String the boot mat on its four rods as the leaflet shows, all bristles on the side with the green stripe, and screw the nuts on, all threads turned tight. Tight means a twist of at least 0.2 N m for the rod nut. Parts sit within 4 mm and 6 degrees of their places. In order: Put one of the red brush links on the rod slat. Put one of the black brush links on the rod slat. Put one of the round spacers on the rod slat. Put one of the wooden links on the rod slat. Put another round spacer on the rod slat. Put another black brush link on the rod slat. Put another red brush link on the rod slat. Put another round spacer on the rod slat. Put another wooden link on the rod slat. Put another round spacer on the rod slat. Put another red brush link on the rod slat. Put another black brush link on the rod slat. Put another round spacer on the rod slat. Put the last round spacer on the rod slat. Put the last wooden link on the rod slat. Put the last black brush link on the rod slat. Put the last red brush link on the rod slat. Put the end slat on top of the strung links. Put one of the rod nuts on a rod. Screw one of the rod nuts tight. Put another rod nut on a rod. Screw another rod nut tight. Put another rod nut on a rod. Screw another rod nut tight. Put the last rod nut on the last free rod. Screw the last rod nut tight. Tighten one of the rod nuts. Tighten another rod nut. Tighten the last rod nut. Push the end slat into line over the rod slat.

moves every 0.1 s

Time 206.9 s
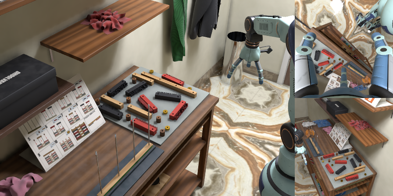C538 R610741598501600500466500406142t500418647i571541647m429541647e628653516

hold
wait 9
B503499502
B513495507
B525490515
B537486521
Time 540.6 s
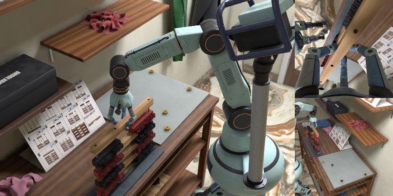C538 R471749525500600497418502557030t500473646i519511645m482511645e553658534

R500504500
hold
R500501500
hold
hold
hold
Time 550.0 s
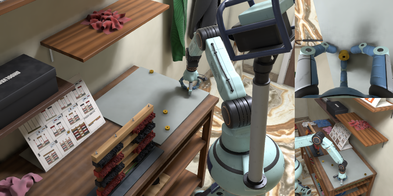C538 R558825678500600500410500457038t500473633i523514632m477513633e565703615

R500502500
R500500500
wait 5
R499499501
Rt500505500i496497500m504497500
R500499500
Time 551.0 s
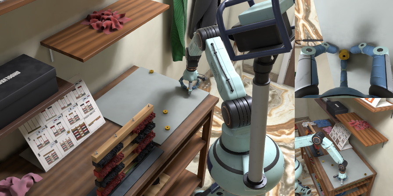C538 R558825679500600500410500457034t500475633i522513633m478512633e565703615

Ri496497500m505497500
Rt500503500i496498500m505498500
Rt500503500i496498500m505498500
Rt500503500i496498500m505498500
Rt500504500i496498500m505497500
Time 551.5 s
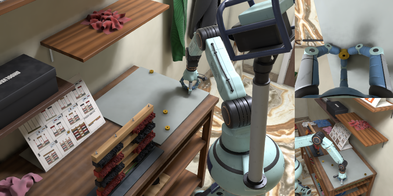C538 R558824679500600500410500457023t500480633i517510633m484509633e565703615

Rt500504500i500500499m500500499
Rt500501499i497499498m503498498
Rt500502497i494497496m506497496
Rt500504496i491495494m509495494
Ri492495495
Rt500504498
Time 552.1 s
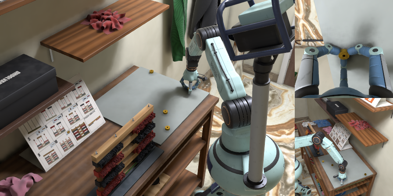C538 R558824679500600500410500457020t500481632i516509632m485508632e565703615

Rm507497496
hold
hold
R499493500
R498484498
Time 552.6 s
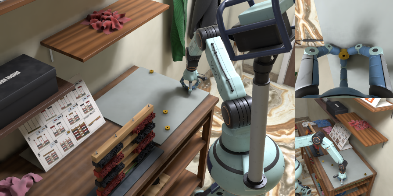C538 R558823679500600500410500457020t500481632i516509632m486508632e565702614

R495473493500496500500
R489464486500491500500
R481460476500487500500
R475463467500483500500
R471466462499480500500
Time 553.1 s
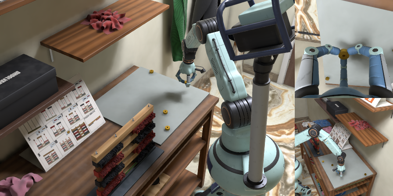C538 R550805668500600501420500441020t500481632i516509632m486508632e562686602

R469470459499479499500
R467473457499479499500
R466475456499479500500
R466477456499479501500
R466479455499479500500
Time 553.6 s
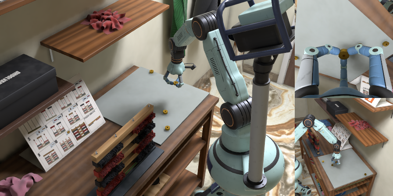C538 R532790645500600501450501414020t500481632i516509632m486508632e556671582

R466480455499479500500
R466480455500480500500
R466481453500479500500
R467482454499479500500
R467482454499480500500
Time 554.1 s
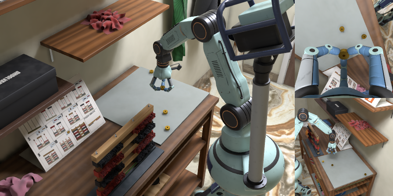C538 R515780621501600501484501401020t500481632i516509632m486508632e554663564

R467483454499480501500
R467483452499479501500
R467483451499479500500
R467483451499479500500
R467484451499479500500
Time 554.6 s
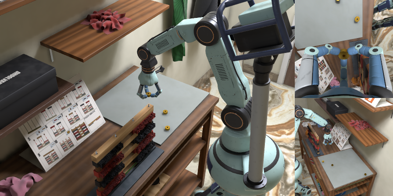C538 R495770592500600501527501404020t500481632i516509632m486508632e555659551

R468484451499479500500m507498497
R469484451499479501500
R470484451499479501500
R471484450499480500500
R471485450499480500500
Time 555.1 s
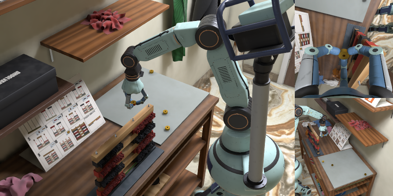C538 R479761565500600501563501422020t500481632i516509632m486508632e553658543

R472485449499479500500
R473485448499479500500
R474486447499479501500
R475487447499479501500
R476487446499479500500
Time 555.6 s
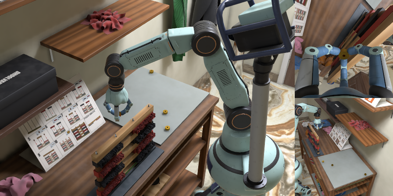C538 R465753539500600501586501450020t500481632i516509632m486508632e546661535

R478489446499480500500
R479490446499480500500
R480491445499479500500
R481492444499479500500
R483494448499481501500
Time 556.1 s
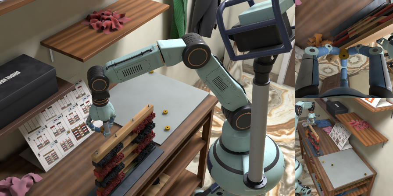C538 R453747505501600500600500491020t500481632i516509632m486508632e536668525

R486496454499484501500
R490498467500488500500
R494499481500493500500
R497499492499497500500i491497496
hold
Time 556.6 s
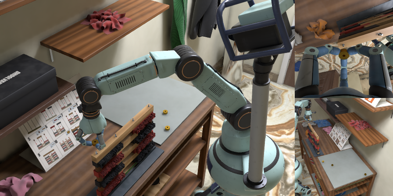C538 R448746489500600500599500511020t500481632i516509632m486508632e530674517

R500500500
hold
hold
hold
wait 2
R500504500
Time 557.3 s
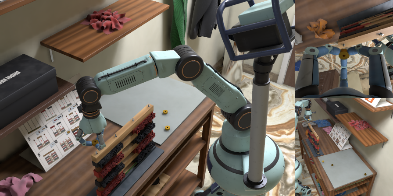C538 R448746489500600500599500511020t500481632i516509632m485508632e530674517

R500509500
R500514499
R500517499
R500513499
R500507500
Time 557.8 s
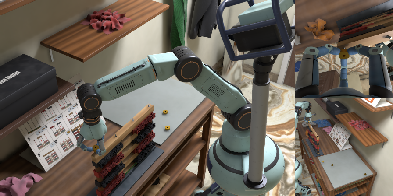C538 R448753489500600500599500511020t500481632i516509632m485508632e529675517

R500503500
hold
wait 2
R500500500
R500502500
R500504500
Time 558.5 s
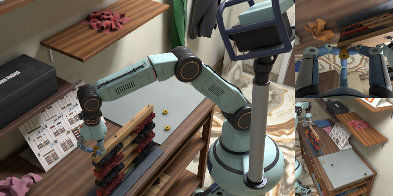C538 R448754489500600500599500511020t500481632i516509632m485508632e528675517

R500504500
R500504500
R500504500
R500504500t500503498i491496494m508498495
R500504500
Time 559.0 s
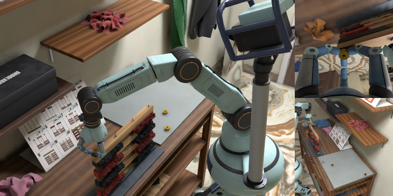C538 R448757488500600500599500511020t500481632i516509632m486508632e528676517

R500500500
Ri492496495
hold
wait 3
R500499500500524500500
R500499500500549500500
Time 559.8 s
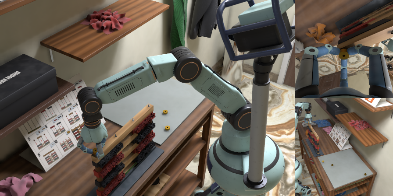C538 R448756488500600500599500486020t500481632i516508632m486509632e528676517

R500499500500558500500
R500499500500559499500
R500500500500560499500
R500500500500559499500
R500499500500558500500
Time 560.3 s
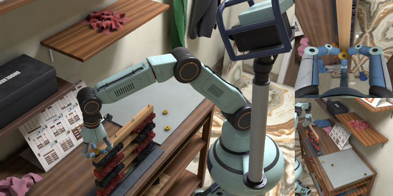C538 R447756488500600500541500409020t500481632i516508632m486509632e528676517

R500499500500560500500
R500500500500559499500
R500500500500559499500
R500500500500558500500m507497496
R500499500499558500500
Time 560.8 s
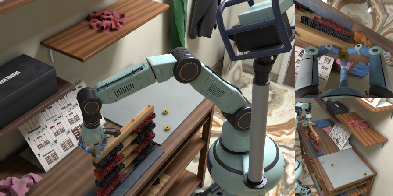C538 R447757489500600500427500431020t500481632i516508632m486509632e528676517

R500499500499559499500
R499500500500558499500
R499500500500559500500
R500500500500560500500
R500500499500558499500
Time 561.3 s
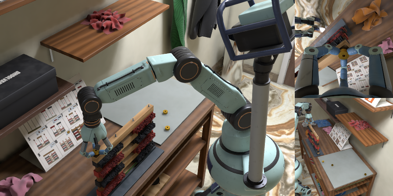C538 R447757489500600499403500525020t500481632i516508632m486508632e528676517

R500500499500558499500
R500500499500559500500
R500500499500559500500
R500499499500558500500
R500500499500558500500
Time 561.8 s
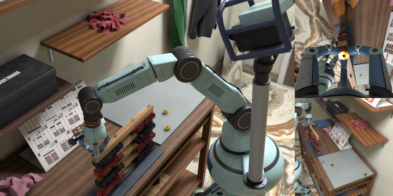C538 R448757489500600500480500598020t500481632i516508632m485509632e528675517

R500500499500559499500
R500500499500559499500t500503499i493498497m505498498
R499500499500559500500t500501500i498499499m502499499
R500500499500554500500t500499500i501500500m499500500
R500500500500534500500t500496500i503501500m497501500
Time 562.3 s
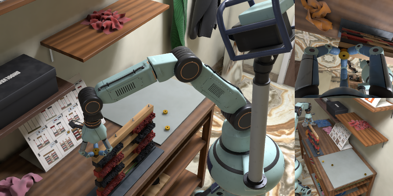C538 R448757489500600500578500562021t500481632i517509632m485509632e528675517

R499500500500508500500t500496500i503502500m497502500
R499500500500479500500
R500500500500456500500
R500500500500446500500m498501500
R500500500500445501500m498501500
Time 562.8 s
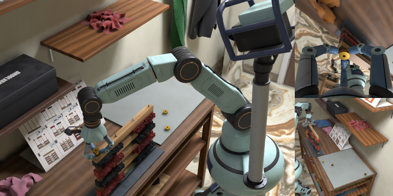C538 R447757488500600499533501594029t500477632i520511632m481511632e528676517

R500500500500445501500i500501500m498501500
R500500500501446501500
R500500500500446500500i501501500
R500500500500446500500m499500500
R500500501500445500500
